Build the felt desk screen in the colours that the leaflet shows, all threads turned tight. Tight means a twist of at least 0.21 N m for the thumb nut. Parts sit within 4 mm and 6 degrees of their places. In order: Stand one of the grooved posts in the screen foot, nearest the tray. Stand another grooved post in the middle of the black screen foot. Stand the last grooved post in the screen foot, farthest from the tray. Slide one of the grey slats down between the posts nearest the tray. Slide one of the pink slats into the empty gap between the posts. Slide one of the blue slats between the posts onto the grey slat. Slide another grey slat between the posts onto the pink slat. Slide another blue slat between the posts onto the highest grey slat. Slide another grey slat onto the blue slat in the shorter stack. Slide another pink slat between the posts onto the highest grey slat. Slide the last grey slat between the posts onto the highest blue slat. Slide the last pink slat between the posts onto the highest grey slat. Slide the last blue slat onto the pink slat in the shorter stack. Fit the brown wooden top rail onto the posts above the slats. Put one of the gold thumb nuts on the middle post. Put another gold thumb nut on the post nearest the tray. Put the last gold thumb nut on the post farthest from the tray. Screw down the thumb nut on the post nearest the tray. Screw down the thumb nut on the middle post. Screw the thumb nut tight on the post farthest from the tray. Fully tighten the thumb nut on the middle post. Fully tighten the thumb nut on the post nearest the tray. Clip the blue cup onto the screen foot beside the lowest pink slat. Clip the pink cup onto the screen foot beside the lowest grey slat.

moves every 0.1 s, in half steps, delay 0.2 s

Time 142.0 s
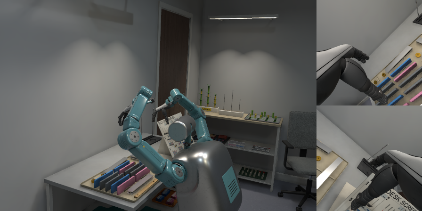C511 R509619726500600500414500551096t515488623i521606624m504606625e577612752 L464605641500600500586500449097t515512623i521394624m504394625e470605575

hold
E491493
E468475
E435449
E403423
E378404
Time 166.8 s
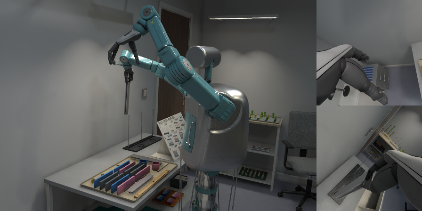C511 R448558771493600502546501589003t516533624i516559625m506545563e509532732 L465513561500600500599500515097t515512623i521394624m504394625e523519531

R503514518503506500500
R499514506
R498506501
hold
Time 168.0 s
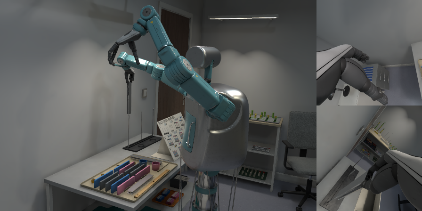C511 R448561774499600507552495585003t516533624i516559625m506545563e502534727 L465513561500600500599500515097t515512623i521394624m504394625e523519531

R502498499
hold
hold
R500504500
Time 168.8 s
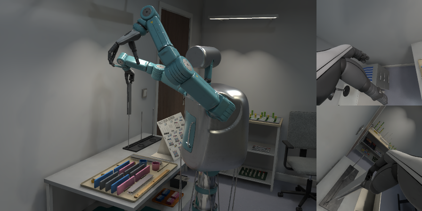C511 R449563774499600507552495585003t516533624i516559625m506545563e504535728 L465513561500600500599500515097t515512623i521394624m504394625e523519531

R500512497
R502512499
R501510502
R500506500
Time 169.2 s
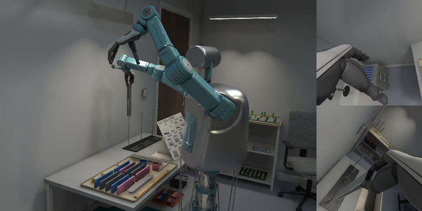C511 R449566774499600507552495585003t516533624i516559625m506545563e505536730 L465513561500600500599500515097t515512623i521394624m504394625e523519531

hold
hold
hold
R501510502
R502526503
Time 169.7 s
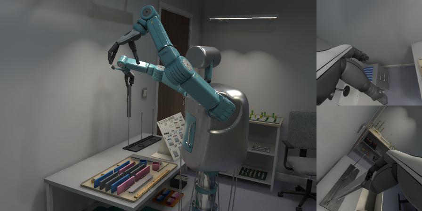C511 R449567774499600507552495585003t516533624i516559625m506545563e505537731 L465513561500600500599500515097t515512623i521394624m504394625e523519531

R501546502
R501564502
R500584500
R502598499
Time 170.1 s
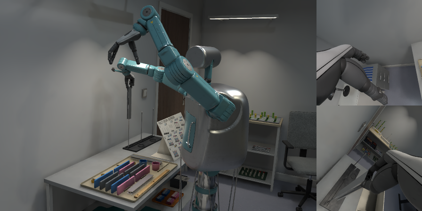C511 R449574775499600507552495585003t516533624i516559625m506545563e507541735 L465513561500600500599500515097t515512623i521394624m504394625e523519531

R502606499e510538520
R500606500t504526489i505471485e504536512
R501606502e498536507
R500606500e494536502
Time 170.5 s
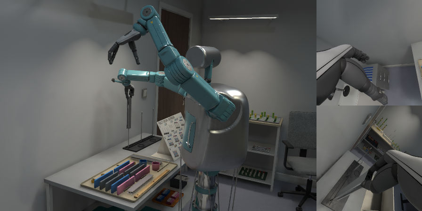C511 R449598775499600507552495585003t516533624i516558625m506545563e509550739 L465513561500600500599500515097t515512623i521394624m504394625e523519531

R500598500498500501500
R502586499
R502566499
R500546500
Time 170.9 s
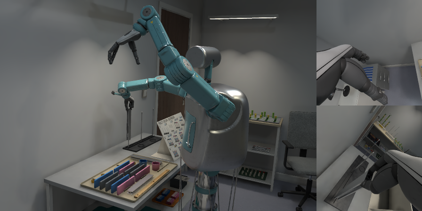C511 R449620775499600506552496585003t516533624i516558625m506545563e507557739 L465513561500600500599500515097t515512623i521394624m504394625e523519531

R500530500
R500520500
R500510500
R500502500
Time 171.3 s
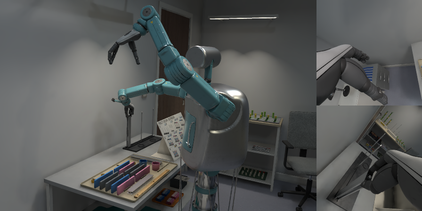C511 R449628775498600506552496585003t516533624i516558625m506545563e506561738 L465513561500600500599500515097t515512623i521394624m504394625e523519531

hold
hold
E497508
E491532
E482564
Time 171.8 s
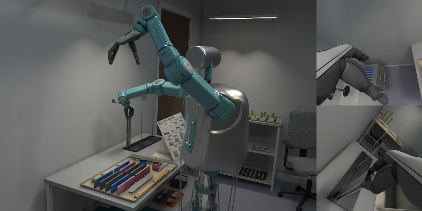C511 R449628775498600506552496585003t516533624i516558625m506545563e506561738 L465513561500600500599500515097t515512623i521394624m504394625e523519531

E474594
E470608
E471603
E478579
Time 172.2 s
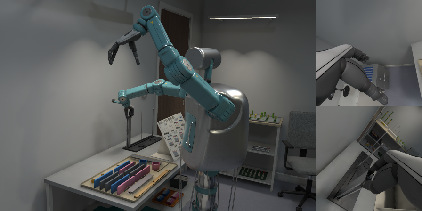C511 R449628775498600506552496585003t516533624i516558625m506545563e506561738 L465513561500600500599500515097t515512623i521394624m504394625e523519531

E487546
hold
hold
hold
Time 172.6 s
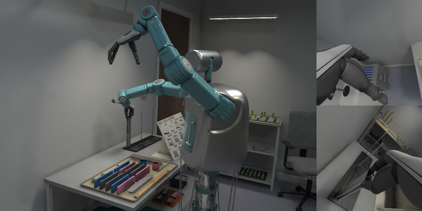C511 R449628775498600506552496585003t516533624i516558625m506545563e506561738 L465513561500600500599500515097t515512623i521394624m504394625e523519531

hold
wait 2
R500500500t502516495i503482492
Rt500503499i500497499
Rt500499500i500501500
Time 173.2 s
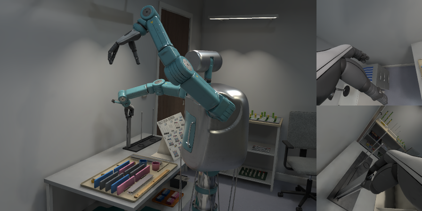C511 R449628775498600506552496585003t516533624i517558625m506545563e506561738 L465513561500600500599500515097t515512623i521394624m504394625e523519531

Rt500498500i499501500
Rt500498500i500502500
Rt500497500i500503500
Rt500491500i499510500m500499503
Rt500483500i499518500m500498504
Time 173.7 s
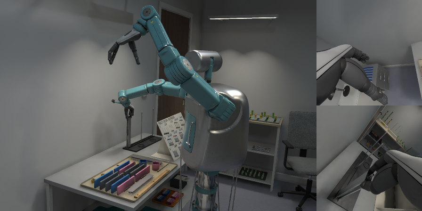C511 R449628775498600506552496585005t516532623i517560625m506545563e506561738 L465513561500600500599500515097t515512623i521394624m504394625e523519531

Rt500475500i499527500m500499508
Rt499473500i499522499
Rt499473500i500508500m500500506
Rt499474500i500498501m500500504
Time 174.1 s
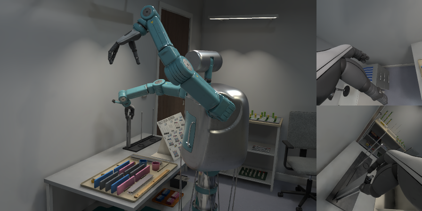C511 R450628776499600506553495585030t516520623i515586624m506544571e506561738 L465513561500600500599500515097t515512623i521394624m504394625e523519531

R496494493t499490500
R501484499t500507501
R504466501t500512501
R506444497t500510501
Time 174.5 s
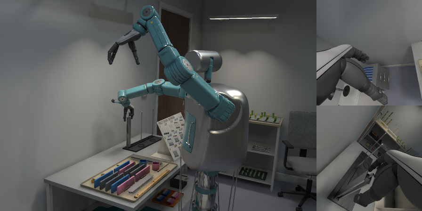C511 R449627774498600506552496585046t515502624i515582625m506543574e506561738 L465513561500600500599500515097t515512623i521394624m504394625e523519531

R506438494
R506448497
R503466500
Rt500501500
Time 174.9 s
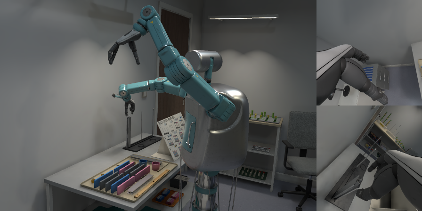C511 R450614774498600506552496585036t515512624i516582626m506543574e509556741 L465513561500600500599500515097t515512623i521394624m504394625e523519531

hold
hold
R500500500
Re498492496 B500502499
B501509496
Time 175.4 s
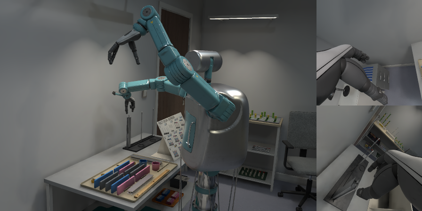C511 R450613774498600506552496585035t515513624i516582626m506543574e510556741 L465513561500600500599500515097t515512623i521394624m504394625e523519531

B503520491
B504533486
B505544482
B506552478
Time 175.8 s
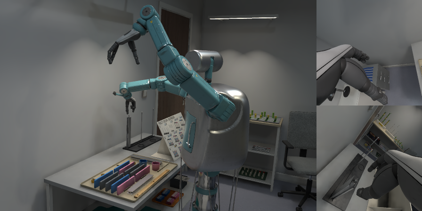C511 R454614770498600506554496584035t515513624i516582626m506543574e513555734 L463513556500600500599500513097t515512623i521394624m504394625e520519524

B508557475
B509561474
B509562473
B508561473
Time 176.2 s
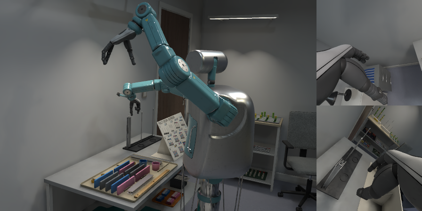C511 R464613755499600506559496580035t515513624i516582626m506543574e521555713 L460513541500600500600500507097t515512623i521394624m504394625e513519504

B507557475
B507551478
B506543481
B504534485
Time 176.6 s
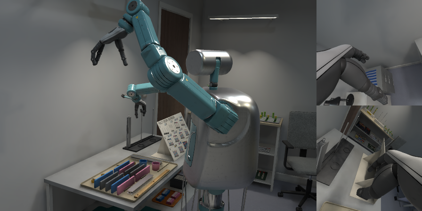C511 R475613736499600506566496575035t515513624i516582626m506543574e528555691 L454513523500600500600500499097t515512623i521394624m504394625e504519483

B502523490
B501511496
hold
hold
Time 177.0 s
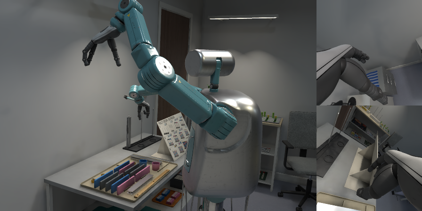C511 R480613726500600507569496573035t515513624i516582626m506543574e531555682 L450513515500600500600500494097t515512623i521394624m504394625e500519474

hold
hold
hold
hold
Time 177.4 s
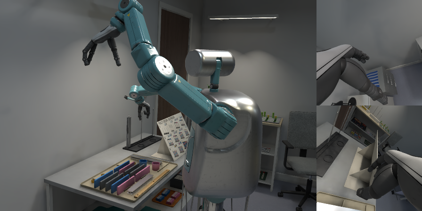C511 R480613727500600506569496573035t515513624i516582626m506543574e531555682 L450513516500600500600500495097t515512623i521394624m504394625e500519475

hold
R506512494500498500500t500503500i500496500
R513524487500496500500t500504500
R526546476498494499500t501514498i501486498m500500498
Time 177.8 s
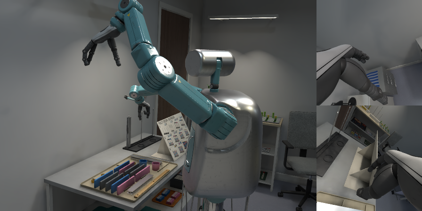C511 R480614727500600506568496573034t515513624i516581626m506543574e531555682 L450513515500600500600500495097t515512623i521394624m504394625e500519475

R534564467497492501500t500501500i500499500m500500501
R542580463497490501500t500511498i500489498m500500499
R545586457496488500500t499495501i499505501m500500501
R547588454496486500500
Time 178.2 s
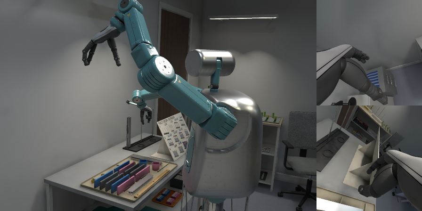C511 R485625721499600505565496576023t516520624i516573625m506543573e540559686 L450513515500600500600500495097t515512623i521394624m504394625e500519475

R547588454496486500500m500500501
R547590454497488498500
R547590454497488498500
R548588457496488500500e515528502
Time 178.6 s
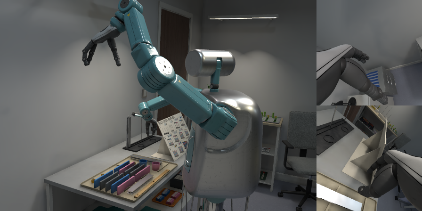C511 R497646710500600503556498583028t515517625i515577626m506543574e546564688 L450513515500600500600500495097t515512623i521394624m504394625e500519475

R546586456497488501500e512534500
R541582460497488501500e499530497
R536574466497490501500e493524496
R523558479497494501500e493524496
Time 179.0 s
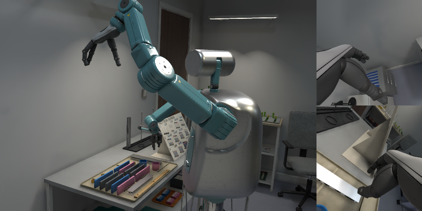C511 R507665701500600501548499588028t515517625i515577626m506543574e548570688 L450513515500600500600500495097t515512623i521394624m504394625e500519475

R511540490
R502520497
hold
hold
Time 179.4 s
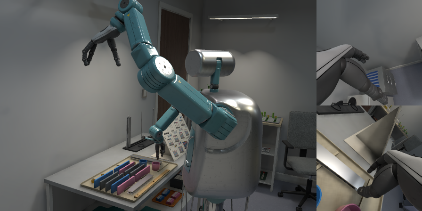C511 R510674698500600500546500589028t515517625i515577626m506543574e546574688 L450513515500600500600500495097t515512623i521394624m504394625e500519475

hold
R502510501
R501520498
R501526498
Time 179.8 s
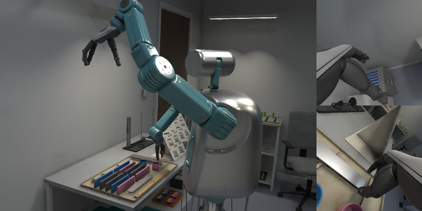C511 R510675698500600500546500589028t515517625i515577626m506543574e546574687 L450513515500600500600500495097t515512623i521394624m504394625e500519475

R500528500
R500526500
R500522500
R500512500
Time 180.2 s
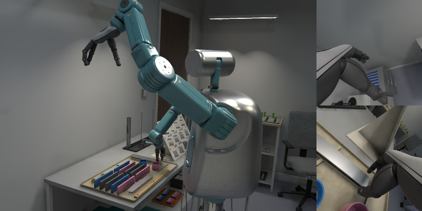C511 R510680698500600500546500589028t515517625i515577626m506543574e543577686 L450513515500600500600500495097t515512623i521394624m504394625e500519475

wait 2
Rt500504500i500496500
Rt500507500i500494500
hold
Rt500506500i500494500
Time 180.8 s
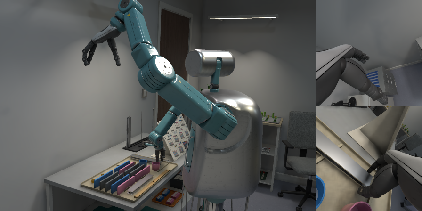C511 R510682698500600500546500589026t515518625i515575626m506543574e542578686 L450513515500600500600500495097t515512623i521394624m504394625e500519475

Rt500505500i500494500
Rt500505500i500494500
Rt500501499i500498499
Rt501505499i501495499m500500499
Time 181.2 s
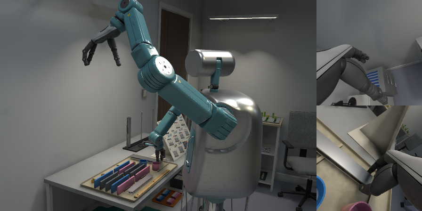C511 R510682698500600500546500589016t515525625i515569626m506543574e542578686 L450513515500600500600500495097t515512623i521394624m504394625e500519475

R500498500m500500497
R497488501i500495499
R496476502t500505499m500500497
R494466501m500500497
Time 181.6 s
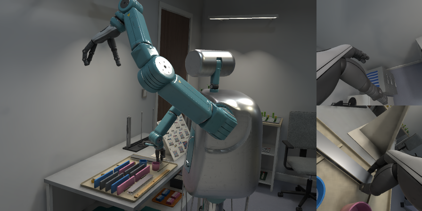C511 R510681698500600500546500589015t515525625i516568626m506544572e543577686 L450513515500600500600500495097t515512623i521394624m504394625e500519475

R493460503m500500497
R493456503
R492454505
R486446508
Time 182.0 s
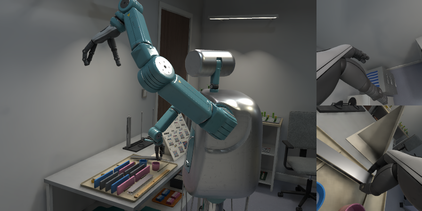C511 R508671698500600500546500589015t515526624i515567625m506544569e547574688 L450513515500600500600500495097t515512623i521394624m504394625e500519475

R479438511
R473432514
R466430517502500501500
R460430520
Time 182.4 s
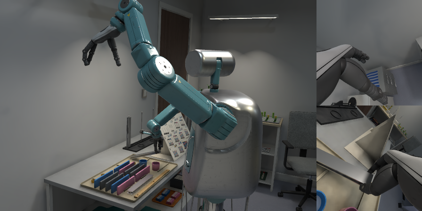C511 R504660700500600500546500589015t515526624i515567625m506543568e551570689 L450513515500600500600500495097t515512623i521394624m504394625e500519475

R455434524501500503500
R451440526501500503500
R447444528502500504500e474484496
R442448530
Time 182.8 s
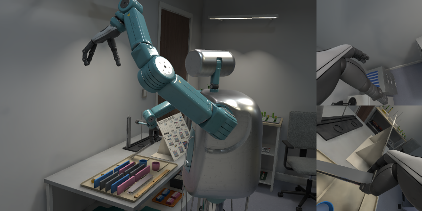C511 R494644706498600501546500589014t514526624i515567625m506543568e550567689 L450513515500600500600500495097t515512623i521394624m504394625e500519475

R439452530502500504500
R436460531502500504500
R434466534504500505500t501503499m500500499
R431474535504498505500
